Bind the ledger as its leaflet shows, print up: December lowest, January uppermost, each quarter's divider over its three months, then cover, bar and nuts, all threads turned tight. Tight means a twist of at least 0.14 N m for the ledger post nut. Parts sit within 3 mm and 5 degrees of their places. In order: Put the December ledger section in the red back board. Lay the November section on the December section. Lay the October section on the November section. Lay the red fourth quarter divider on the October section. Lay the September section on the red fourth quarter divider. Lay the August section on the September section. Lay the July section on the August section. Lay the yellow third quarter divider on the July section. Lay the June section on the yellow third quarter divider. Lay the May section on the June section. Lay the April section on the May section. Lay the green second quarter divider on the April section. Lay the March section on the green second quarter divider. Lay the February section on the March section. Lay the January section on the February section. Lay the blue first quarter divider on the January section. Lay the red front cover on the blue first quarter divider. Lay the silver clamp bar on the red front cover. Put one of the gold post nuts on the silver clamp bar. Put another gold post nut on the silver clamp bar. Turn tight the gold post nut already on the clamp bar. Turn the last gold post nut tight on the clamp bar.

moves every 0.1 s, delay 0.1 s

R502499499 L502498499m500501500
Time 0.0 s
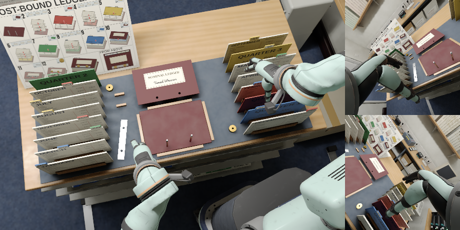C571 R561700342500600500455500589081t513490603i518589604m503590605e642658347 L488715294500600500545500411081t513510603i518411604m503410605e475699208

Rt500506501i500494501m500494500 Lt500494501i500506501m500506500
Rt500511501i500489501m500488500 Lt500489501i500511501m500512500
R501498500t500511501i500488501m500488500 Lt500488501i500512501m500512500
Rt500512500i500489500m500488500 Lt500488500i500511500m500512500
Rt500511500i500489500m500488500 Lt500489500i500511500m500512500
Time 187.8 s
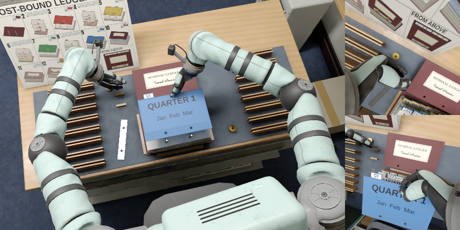C571 R505744350456541420502590544000t516547596i517555606m503554606e587701334 L462760369585553497553415498013t513473605i517448605m504447606e428702296

hold
hold
hold
R502499499
R502499500 L502498499
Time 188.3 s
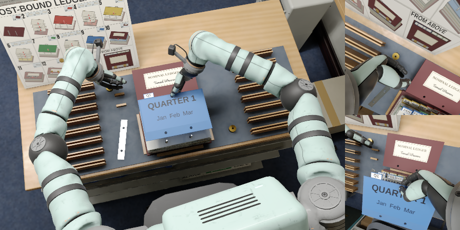C571 R505744351456541420502590544000t516547596i517555606m503554606e587701334 L462759369585553497553415498013t513473605i517448605m504447606e429702296

hold
R501498499
hold
hold
R501502496
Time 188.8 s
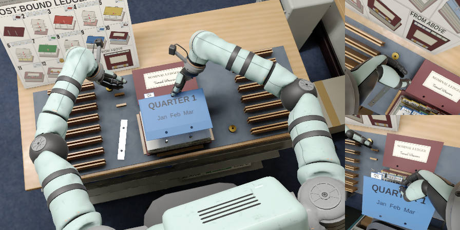C571 R506744351456541420502590544000t516547596i517555606m503554606e587701334 L462759370585553497553415498013t513473605i517448605m504447606e429702296

R502507493
R502508492500501500500
R502508492
R502506494
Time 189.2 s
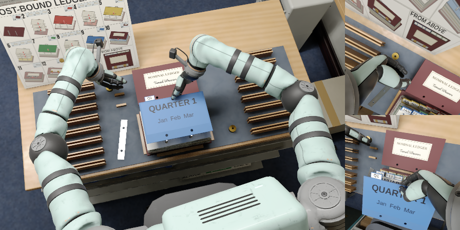C571 R506747349456541420502590544000t516547596i517555606m503554606e589703333 L462759370585553497553415498013t513473605i517448605m504447606e429702296

R501504496
R501504498
R501504498
R500504498
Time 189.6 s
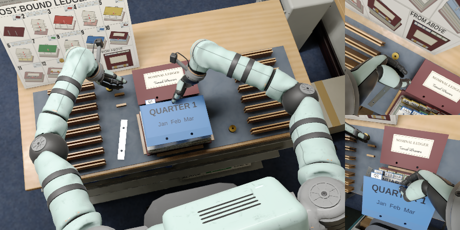C571 R506750348455541420503590544000t516547596i517555606m503554606e590705332 L462759370585553497553415498013t513473605i517448605m504447606e429702296

R500504499
R501504499
R501504499
R501502499503500499500
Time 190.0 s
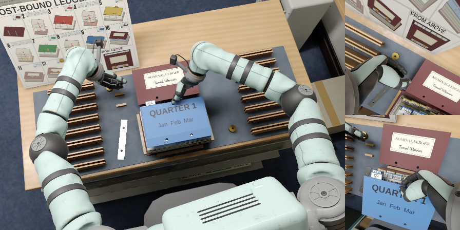C571 R506753347455541420502590544000t516547596i517555606m503553606e589707332 L462759370585553497553415498013t513473605i517448605m504447606e429702296

R500499498506500499500
R500499497507500499500
R501500497507500499500
hold
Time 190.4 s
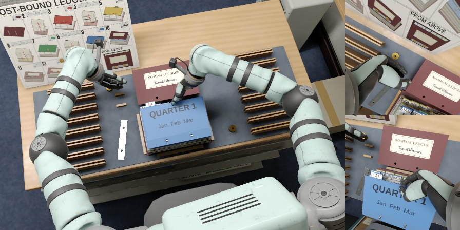C571 R506754347456547423504586551000t516547596i517555606m503553606e590707332 L462759370585553497553415498013t513473605i517448605m504447606e429702296

hold
hold
Rt499491502i501501499m501498499
Rt499488505
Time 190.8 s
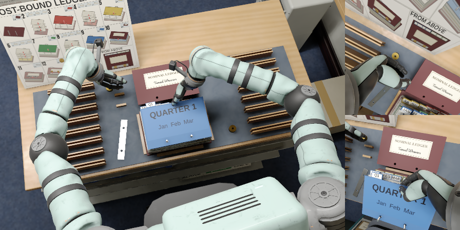C571 R506754347456550425504584554000t516547596i517555606m503553606e591706331 L462759370585553497553415498013t513473605i517448605m504447606e429702296

Rt500488505m501497499
Rt499487504m500497499
Rt499493501
Rt499498500m499500500
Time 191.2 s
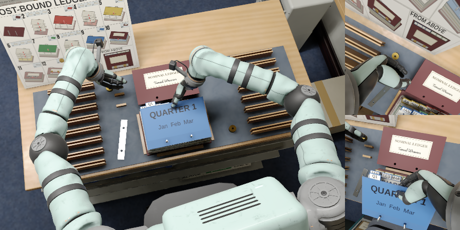C571 R506754347456550425504584554008t515532601i518556605m504551605e591706332 L462759370585553497553415498013t513473605i517448605m504447606e429702296

Rt499502499m499501500
Rm499503500
Rm499504501
Rt500501500
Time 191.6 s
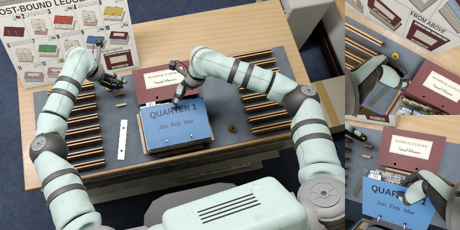C571 R506754347456550425504584554009t514533600i518556605m503553605e591706332 L462759370585553497553415498013t513473605i517448605m504447606e429702296

Rm501501501
Rm501499500
R500499499501500499500t499493504i500498500m501497499
R500500500505501497500t498492504i499499500m500498499
R500500501508501495500t499498502i499496499m500497499
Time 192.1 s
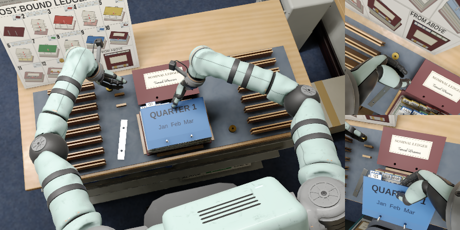C571 R506754347457550425504584554011t514532601i518556605m503554606e591706332 L462759370585553497553415498013t513473605i517448605m504447606e429702296

R501499503512500493500t500508498i499493498m500496498e495495503
R502499505514499492500t501513496i500491497m500495498
R503499508513500492500i500494498
R504497511510501493500t501507498i500495499m500496500
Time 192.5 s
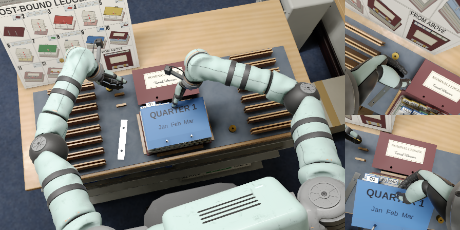C571 R507755349462566435512573567003t513534602i517550604m503549604e590704333 L462759370585553497553415498013t513473605i517448605m504447606e429702296

R510492514t500505498m500496499
R518487517501502499500t500502499i500498500
R523491521497509501500t499488503i500505502m500505501
R525497524494514502500t499488504
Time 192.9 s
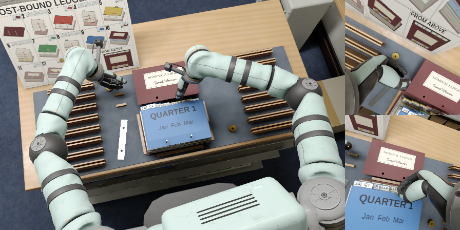C571 R511753356465574442518566573000t514538601i517547603m503546603e591700334 L462759370585553497553415498013t513473605i517448605m504447606e429702296

R524502523493516502500
R521504521493517502500m500502501
R520505521493517502500
R520506520493516502500
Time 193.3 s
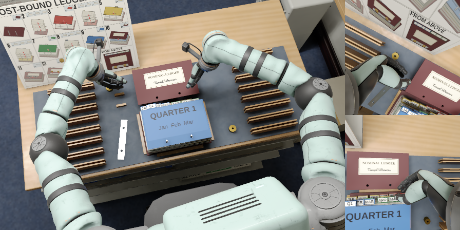C571 R520753367449567445532574560012t512527604i517552605m503552605e596699333 L462759370585553497553415498013t513473605i517448605m504447606e429702296

R519507519493516502500
R519507519493517502500
R519506519493517502500
R518505518494515502500
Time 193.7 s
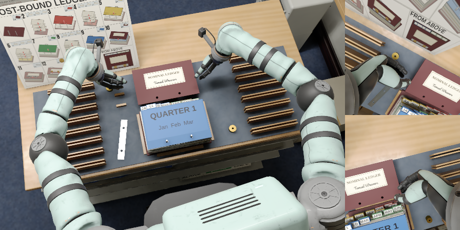C571 R528757377434559453543581541013t512526605i517552605m503552605e598701333 L462759370585553497553415498013t513473605i517448605m504447606e429702296

R514504515495513501500
R511503510496510501500
R506501505498505500500
hold
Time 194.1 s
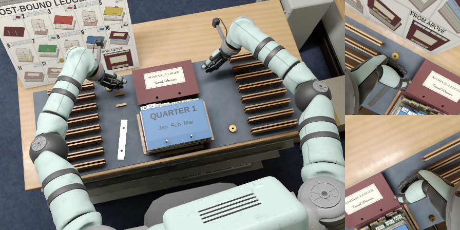C571 R534759385424553462547585524013t512526605i517552605m503552605e596702333 L462759370585553497553415498013t513473605i517448605m504447606e429702296

hold
R500498498
hold
hold
R500498498
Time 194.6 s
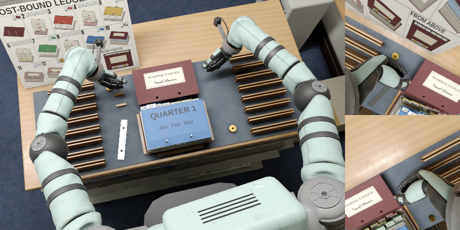C571 R535759385424553462548585524013t512526605i517552605m503552605e596701333 L462759370585553497553415498013t513473605i517448605m504447606e429702296

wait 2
R495505497 L505506499
R489513497 L510513501
R486517497 L513517502
R486518497 L514518502
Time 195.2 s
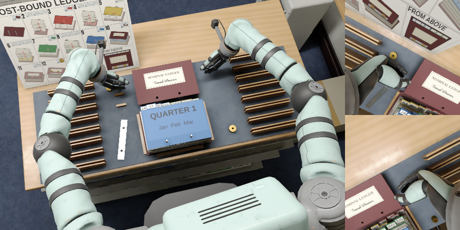C571 R532763385424553462548585523013t512526605i517552605m503552605e593703333 L464763370585553497553415498013t513473605i517448605m504447606e431704297

R489516497 L511515501
R492512496 L508511500
R492505496 L509505500
R491500496 L510500500
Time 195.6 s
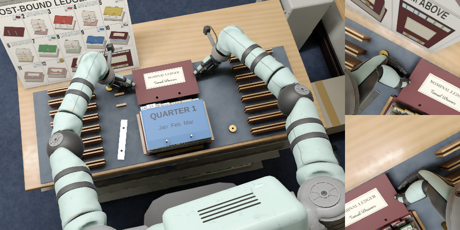C571 R527770384424553462548585523013t512526605i517552605m503552605e586707332 L469770371585553497553415498013t513473605i517448605m504447606e438707299

R492498497 L509498500
R494498498 L506498500
L503498499
R500498498
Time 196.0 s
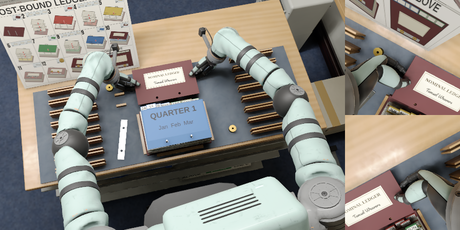C571 R524771383424553462548585524013t512526605i517552605m503552605e583707332 L473771372585553497553415498013t513473605i517448605m504447606e441707300

hold
hold
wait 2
Rt500506500i500496500m500495500 Lt500495500i500504501m500506500
hold
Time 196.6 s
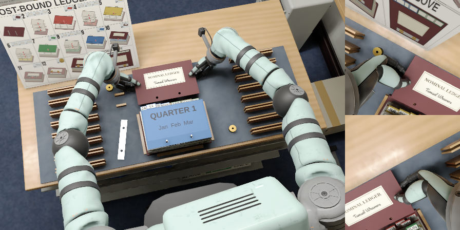C571 R523771383424553462548585524013t512526605i517552605m503552605e584707332 L473771372585553497553415498013t513473605i517448605m504447606e440707300

Rt500506500i500495500m500495500 Lt500494500i500505500m500506500
Rt500505500i500495500m500495500 L501498498t500495500i500508500m500506500
Rt500502500i500499500m500499500 Lt500498499i500505499m500501499
Rt501506497i500497498m500498498 Lt501493497i500505498m500502498
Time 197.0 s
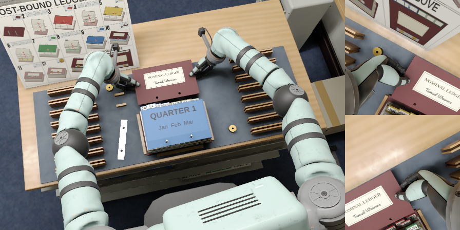C571 R524771383424553462548584524004t512531605i517548606m503547606e584707332 L473771372585553497553415498004t513469605i518453606m504453606e440707300

Rt502512495i500494497m501497497 Lt501487495i499507496m500503497
Rt502514494i500492496m501495497 Lt502485494i499508496m500505497
Lm500505498
Rt501512496
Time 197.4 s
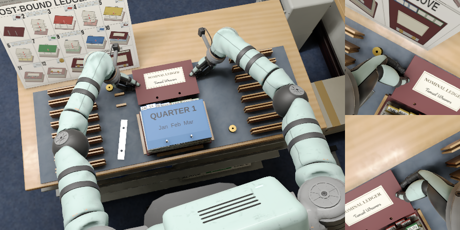C571 R523771383424553462548585524001t513533604i518547605m504547605e584707332 L473771372585553497553415498001t513467604i517454605m503454605e440707300

Lt501488496
Li500509497
R501496498 L500497498
R501493498 L500493498
R501488499 L500487498
R500482498 L500482498
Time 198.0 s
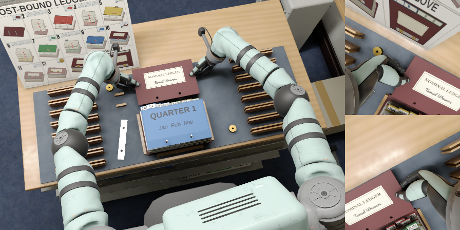C571 R523770383424553462548585524001t513534604i518547604m504548605e584706332 L473770372585553497553415498001t512468604i518455605m503454606e440707300

R501475497 L500476498
R501469497 L500470497
R502468491 L502468490
R504469481 L503469480
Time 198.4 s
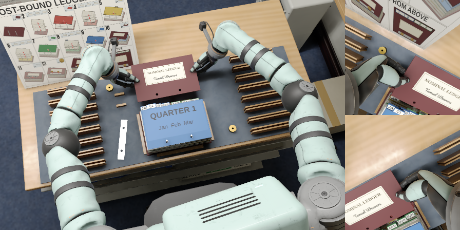C571 R523760383424554463548584524001t513534604i518547604m504548605e589702333 L473760372585553497553415498001t512468604i518455605m503453606e435703299

R506474471 L505474471
R508481463 L506481464
R508488460499500501500 L507487460
R509492459 L508492459
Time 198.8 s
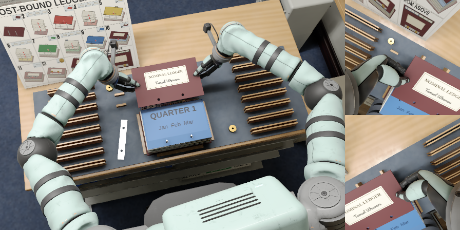C571 R526749371424554463548584524001t513534604i518547604m504548605e604698332 L476750361584554498554416498001t512468604i518455605m503453606e422699292

R508496460 L507496460
R508499461t503511496i499493498m500493497 L507498461
R507499464 L507500463
R506500469 L506500468
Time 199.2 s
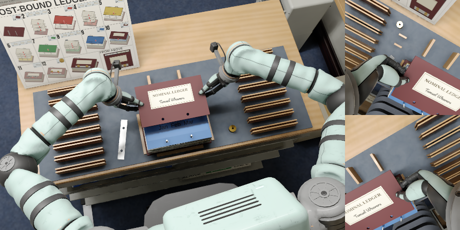C571 R530748354424553463548585524001t513534604i518547605m504548605e617697328 L479748343584553498553416498001t512468604i518455605m503453606e412698283

R505500475 L504500475
R504500481 L503500481
R503499488 L502499488t503487495i499507497m501506497
R502499495 L501499495
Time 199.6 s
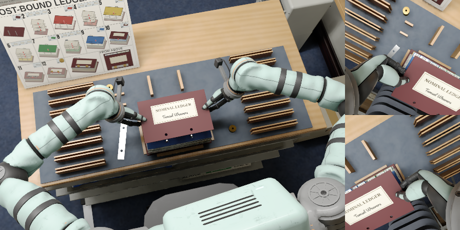C571 R532748343424553463547585524001t513533604i518547605m504548605e622697325 L482748332585553497553415498001t512468604i518455605m503453606e408697277

hold
L500498499
L500498499500500500500
R500501498 L500501498
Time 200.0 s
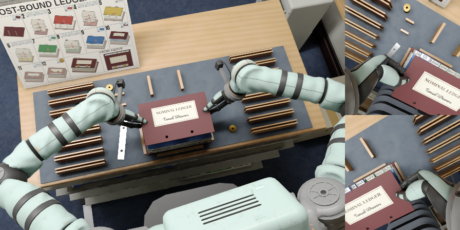C571 R532748342424553463547585523001t513533604i518547605m504547605e623696324 L482748331585553497553415498001t513467604i518454605m504453606e408697277

R500507497 L500507497
R501510497 L500509497
R501508497 L500507497
R500505498 L500505498
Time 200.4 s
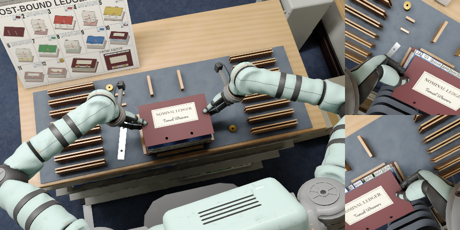C571 R532751341424553462547585523001t513533604i518547605m504547605e623698324 L482751330585553497553415498001t513467604i518454605m504453606e408699276

R500503498 L500504498
R501502499 L500503498
R501502499 L500502499
R500503499501500500500 L500502499501500501500
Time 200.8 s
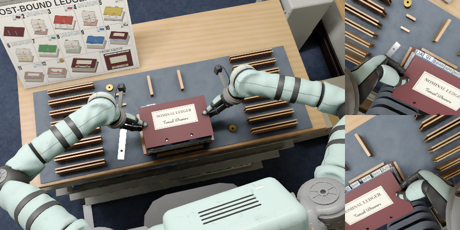C571 R532754341424553462547585523001t513533604i518547605m504547605e623700323 L482754330585553497553415498001t513467604i518454605m504453606e408701276

R500503499503500500500 L500502499502500501500
R501502498504500500500 L500502498504500501500
R501501498506501501500 L500502498506500502500
R501501498506501501500 L500501498506500502500
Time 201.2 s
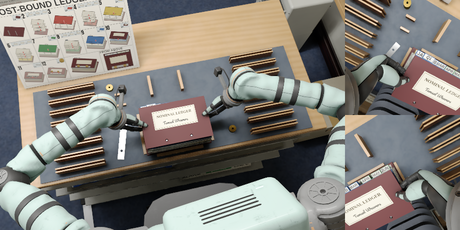C571 R532756341424554464547584526001t513533604i518547605m504547605e623701323 L482755330584554499554416495001t513467604i518454605m504453606e408702275

R501500498506500501500 L500500498506500501500
R500499498504500501500 L500499498
R500498499502500500500 L500498498502499500500
hold
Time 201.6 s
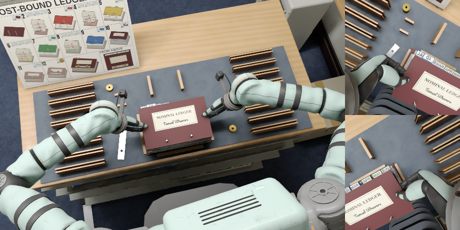C571 R532756340422555469545583533001t513533604i518547605m504547605e625702321 L482756330583555503555417488001t513467604i518454605m504453606e407703273

R501499499
hold
Rt501506498i500496498m500497498 L500499499t501494498i500504498m500503498
Rt500501500i500499500m500499500 Lt500499500i500501500m500501500
R500498499500500500500t500499500i500501500m500501500 Lt500501500i500499500m500499500
Rt500499500i500502500m500502500 Lt500501500i500498500m500498500
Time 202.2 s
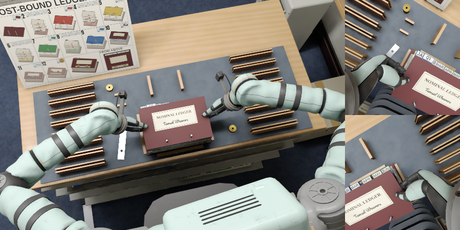C571 R532756341422555469545583533004t513532605i518548605m504548606e625702321 L482756330583555504555417488004t513469605i518453606m504452606e407703273

Rt500498500i500502500m500502500 Lt500502500i500498500m500498500
Rt500497500i500503500m500503500 Lt500503500i500497500m500497500
Rt500496500i500503500m500504500 Lt500504500i500496500m500497500
Rt500498500i500501500m500504500 Lt500502500i500498500
Rm500504500
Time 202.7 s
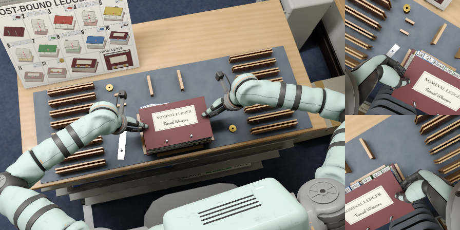C571 R532756341422555469545583533009t513529604i518551605m504550605e625702321 L482756330583555504555417488010t512472604i518449606m504449606e407703273

hold
R502499499m500504501 L499499499
R504500500 L497499499
R505500500 L496499498
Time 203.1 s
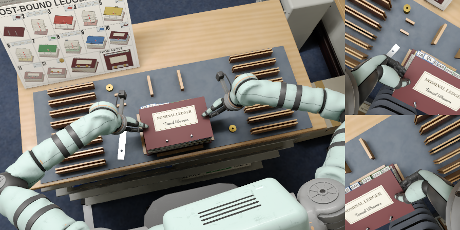C571 R533756341422555469545583533011t513528604i518551605m504552605e625702321 L482756330583555504555417488012t512472604i518448606m504448606e407703272

R506501500 L495500498
R507501500e504504495 L493501497
R508500500m500498500 L492501497
R511497502 L489497498
